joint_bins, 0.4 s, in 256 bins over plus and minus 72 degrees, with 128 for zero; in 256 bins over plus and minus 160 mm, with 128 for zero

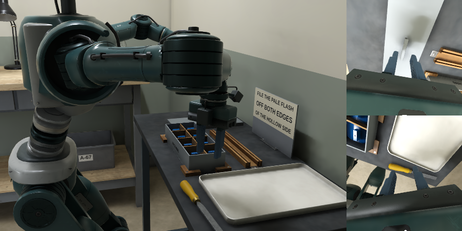R joints 106 63 -111 128 -86 83 27, 342 -245 120, -5 -2 -100, 59 -81 -1, 41. L joints 104 40 -123 79 -74 69 34, 540 275 80, 0 0 -100, 0 -100 0, 30. Torso joints 388. Base. Camera 42 -955 451, 27 92 -30, 96 -28 1

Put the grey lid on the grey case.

132 113 129 98 158 139 172 94 128 128 128 128 128 128 128 70 127 128 128 128
